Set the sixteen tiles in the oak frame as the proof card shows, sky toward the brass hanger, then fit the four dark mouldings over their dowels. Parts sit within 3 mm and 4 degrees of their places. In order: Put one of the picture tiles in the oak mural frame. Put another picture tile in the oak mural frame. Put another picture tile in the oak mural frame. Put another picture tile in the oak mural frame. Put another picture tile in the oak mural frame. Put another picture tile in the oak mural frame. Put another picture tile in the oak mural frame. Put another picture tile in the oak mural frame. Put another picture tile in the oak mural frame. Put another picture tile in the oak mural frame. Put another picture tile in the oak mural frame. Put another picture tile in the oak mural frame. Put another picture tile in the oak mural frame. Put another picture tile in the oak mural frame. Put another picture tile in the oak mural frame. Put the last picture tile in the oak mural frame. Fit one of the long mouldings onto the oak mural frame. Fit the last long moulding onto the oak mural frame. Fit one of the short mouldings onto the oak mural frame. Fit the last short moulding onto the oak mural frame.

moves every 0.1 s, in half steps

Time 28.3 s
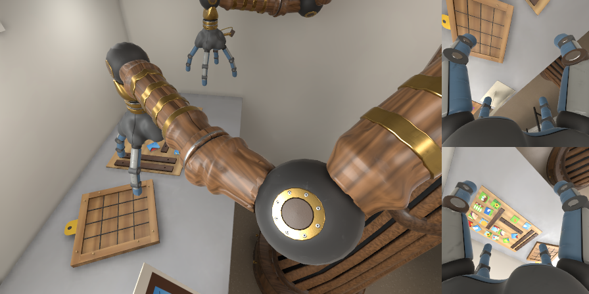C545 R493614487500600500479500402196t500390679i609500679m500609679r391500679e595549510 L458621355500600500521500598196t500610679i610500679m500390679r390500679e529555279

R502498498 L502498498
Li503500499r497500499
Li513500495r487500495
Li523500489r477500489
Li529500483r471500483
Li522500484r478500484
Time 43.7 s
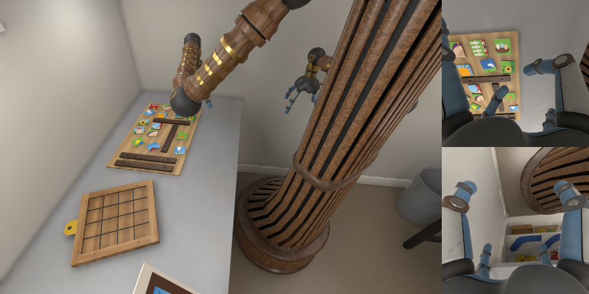C545 R621679517500600500417500444196t500390679i609500679m500609679r391500679e681617433 L471664512500600500583500556053t500536666i646500657m500464666r355500659e475606409

R503540499e499542502 L503540499e499540502
R503540499e499542502 L501538498e499540502
R503540499e499542502 L501538498e499540502
R501538498e499542502 L503536499e499540502
R501532498e498542503 L503532499e498538503
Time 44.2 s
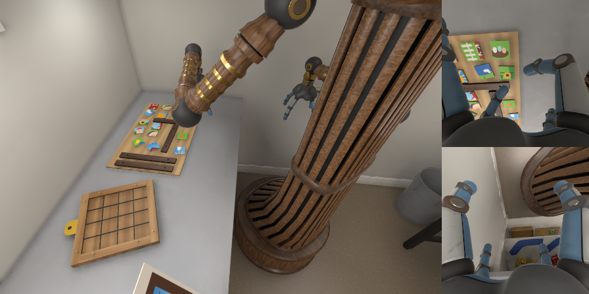C545 R621690517500600500417500444196t500390679i609500679m500609679r391500679e681628433 L472675512500600500583500556053t500536666i646500657m500464666r355500659e475617409

R503524499e498538503 L503522499e496532502
R503514499e498522503 L501512498e496518502
hold
hold
hold
hold
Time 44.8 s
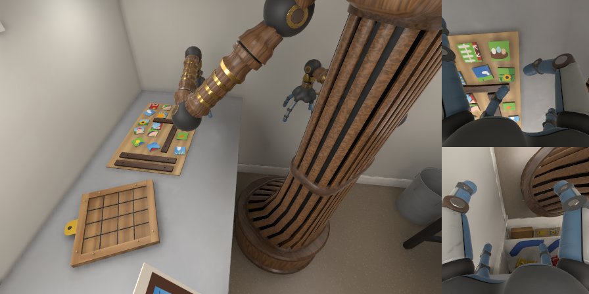C545 R621692517500600500417500444196t500390679i609500679m500609679r391500679e681633433 L471678512500600500583500556053t500536666i646500657m500464666r355500659e474622409

hold
E512489
E536468
E560447
E569439
E556451
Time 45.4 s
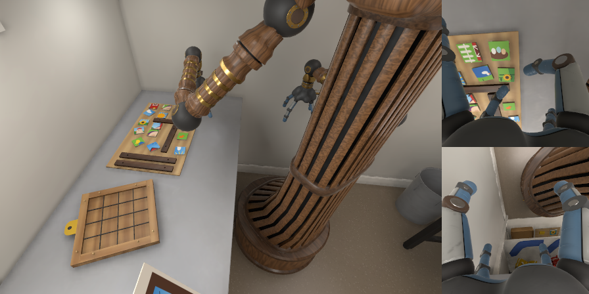C545 R621692517500600500417500444196t500390679i609500679m500609679r391500679e681633433 L471678512500600500583500556053t500536666i646500657m500464666r355500659e474622409

hold
hold
hold
hold
hold
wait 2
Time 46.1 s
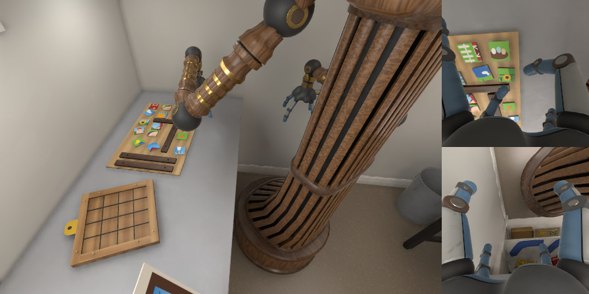C545 R621692517500600500417500444196t500390679i609500679m500609679r391500679e681633433 L471678512500600500583500556053t500536666i646500657m500464666r355500659e474622409

L501498494500506500500
L499500483500516500500
L494500459500540500500
L489502433500564500500e471466429
L482504405500580500500e463446403
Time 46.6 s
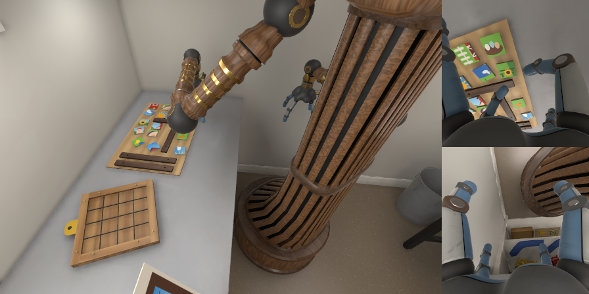C545 R622693518500600500417500444196t500390679i609500679m500609679r391500679e681633433 L470678503500600500596500529053t500536666i646500657m500464666r355500659e471618400

L478504386500590500500e462432385
L477504379499592498500e467422382
L478506380498590497500e473414390
L478506383499588498500e479408397
L479506385499588498500
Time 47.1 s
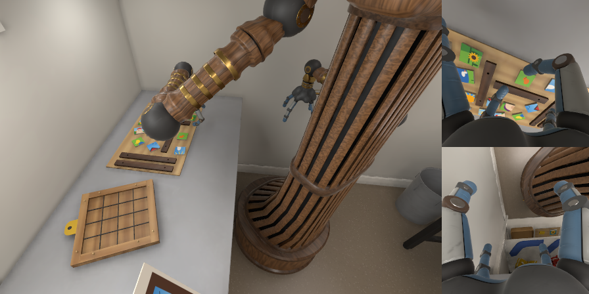C545 R621692517500600500417500444196t500390679i609500679m500609679r391500679e681633433 L463680471499600501583501445053t500536666i646500657m500464666r355500659e462595368

L479510387497586500500
L480514389497586500500
L482518398499582498500
L484520414499576498500
L490516437499558498500
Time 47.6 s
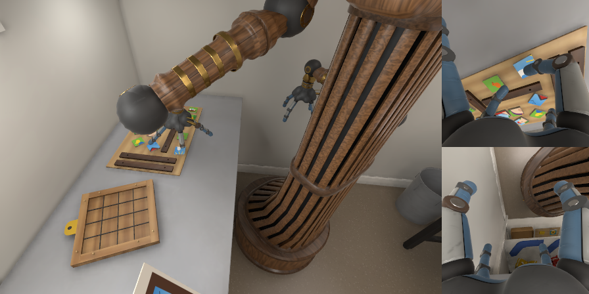C545 R621692517500600500417500444196t500390679i609500679m500609679r391500679e681634433 L457685443500600500516501401053t500536666i646500657m500464666r355500659e461571348

L495508464499532498500
L498502484500514500500
hold
hold
hold
hold
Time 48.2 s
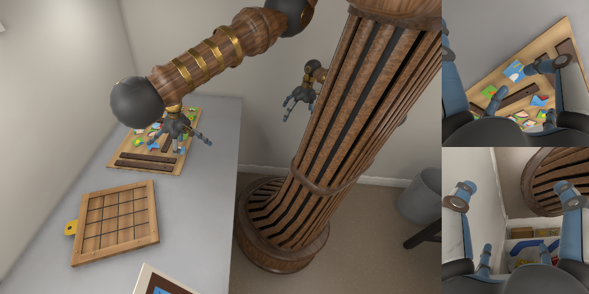C545 R621692517500600500417500444196t500390679i609500679m500609679r391500679e681634433 L456687437500600500500500400053t500536666i646500657m500464666r355500659e461567346

L503500500
L502500503
hold
hold
hold
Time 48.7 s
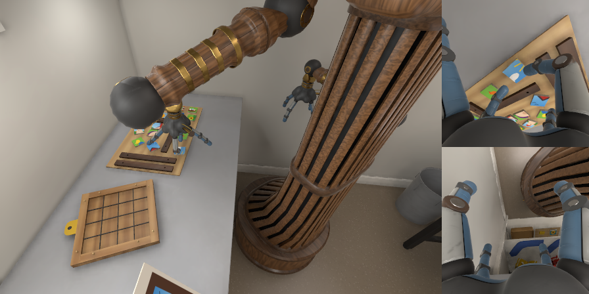C545 R621692517500600500417500444196t500390679i609500679m500609679r391500679e681634433 L456687438500600500501500400053t500536666i646500657m500464666r355500659e461567347

L502506499
L500514497500502500500
L502518499
L502520499498500501500
L502520499
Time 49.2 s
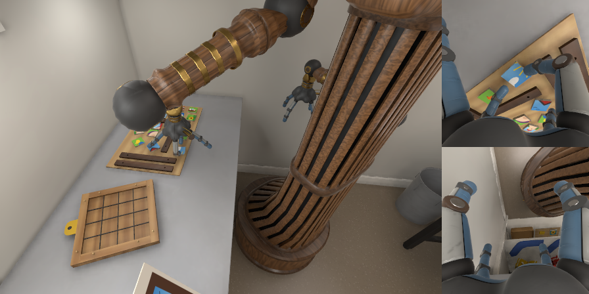C545 R621692517500600500417500444196t500390679i609500679m500609679r391500679e681634433 L456692438500600500500500400053t500536666i646500657m500464666r355500659e461569348

L502518499e498506507
L503514500
L503510500
L503506500
L503504500
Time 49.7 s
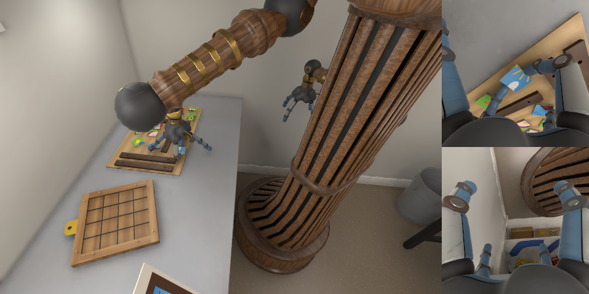C545 R621692517500600500417500444196t500390679i609500679m500609679r391500679e681633433 L456695438500600500500500400053t500536666i646500657m500464666r355500659e461571349

L503504500
hold
L501504502
Lt500501501
hold
Lm500500501
Lt500498499m500503497r499500499
L502500499t500495497m500505497
L503496500m500505498
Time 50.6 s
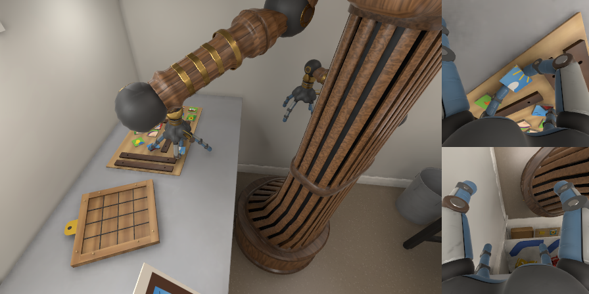C545 R621693517500600500417500444196t500390679i609500679m500609679r391500679e681633433 L456696437500600499500499400049t500534664i646500657m500466664r355500659e461571349

Lt500501501m500501500
Lt500500501i497500503m500503498r501500500
Li493500506m500503498r503500503
L502498499t500497498i492500506m500505497r505500504
Lt500497497i492500506m500504498r505500504
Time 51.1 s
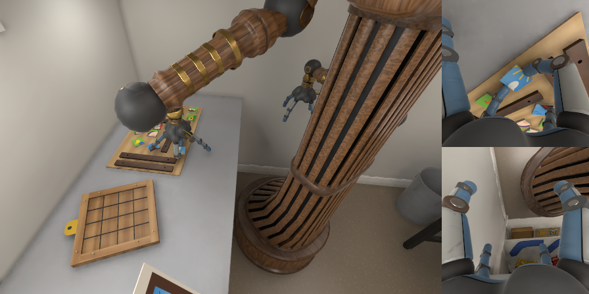C545 R622692517500600500417500444196t500390679i609500679m500609679r391500679e681633433 L456695438499600500500500400046t500534665i640500663m500468662r359500662e461571349

Lt500497497i492500506m500503499r505500504
Rt500503500i498500500m500497500r503500500 Li493500505r506500505
Rt500508500i492500500m500492500r508500500 L503494500t500499500i493500505m500502499r505500504
Rt500512500i488500500m500488500r512500500 L503488500i497500502r503500503
Rt500510500i489500500m500489500r511500500 L503482500t500499499i500500499r501500501
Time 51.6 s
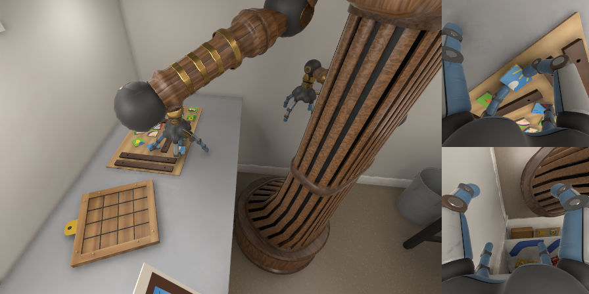C545 R621692517500600500417500444183t500399679i601500679m500601679r399500679e681633433 L456694438499600500500500400045t500533663i630500670m500468663r363500666e461570349

Rt500507500i489500500m500489500r511500500 L502476499i502500498
Rt500505500i489500500m500489500r511500500 L498468494i504500498r498500498
Rt500505500i489500500m500489500r511500500 L493462485i504500498r498500498
Rt500506500i489500500m500489500r511500500 L479464463500496500500
Rt500508500i489500500m500489500r511500500 L466468440500494500500i501500499r502500501
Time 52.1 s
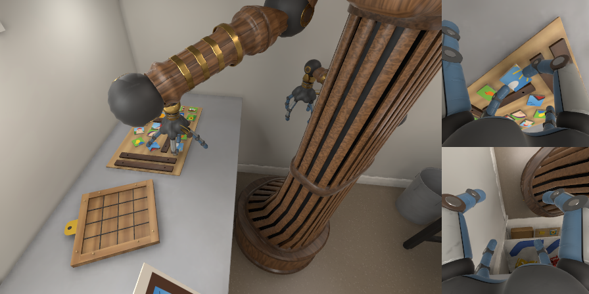C545 R621693517500600500417500444154t500410679i584500679m500583679r417500679e681633433 L453686434499600500501500400045t500533663i634500667m500468663r361500664e462563344

Rt500508500i489500500m500489500r511500500 L452476418502492499500
Rt500509500i489500500m500489500r511500500 L440484400502490499500i502500499
Rt500509500i489500500m500489500r511500500 L437492392500492500500e527442459
Rt500509500i488500500m500488500r512500500 L437498392500492500500e510428477
Rt500509500i488500500m500488500r512500500 L434498395500490500500i501500499e511442481
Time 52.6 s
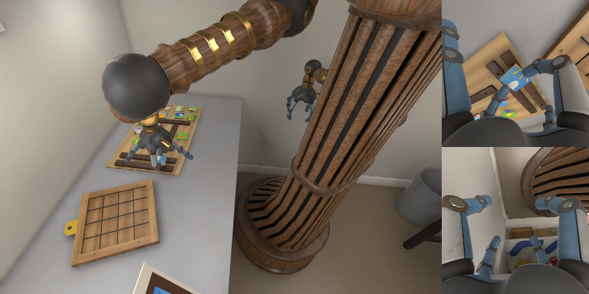C545 R622692517500600500417500444123t500424679i566500679m500566679r434500679e681633433 L437682407500600500509500400045t500533663i636500666m500468663r364500666e469547332

Rt500509500i488500500m500488500r512500500 L432496393498490501500e514450482
Rt500511500i487500500m500487500r513500500 L436496391498492501500e507452489
Rt500512500i487500500m500487500r513500500e498502501 L436496391500492500500e502460496
Rt500512500i487500500m500487500r513500500 L435496393500492500500e500472500
R501500502t500513500i487500500m500487500r513500500 L434496392498490501500e500484500
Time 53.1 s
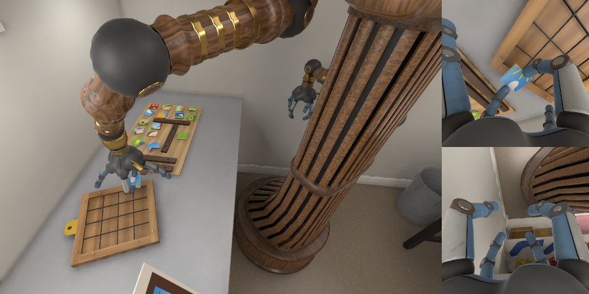C545 R621692517500600500417500444086t500442679i547500679m500547679r453500679e680633433 L418682376501600500518500402045t500533663i637500665m500468663r364500666e471536329

Rt500513499i488500499m500488499r512500499 L435500393498490501500e500500500
Rt500513499i493500499m500493499r507500499 L435498393498492501500e497506502
Rt500513500i495500500m500496500r504500500 L437504395498492501500e497526502
Rt500505500i499500500m500499500r501500500 L437510399500492503500e497542502
Rt500500499i495500499m500495499r505500499 L448518414500492503500e498550504
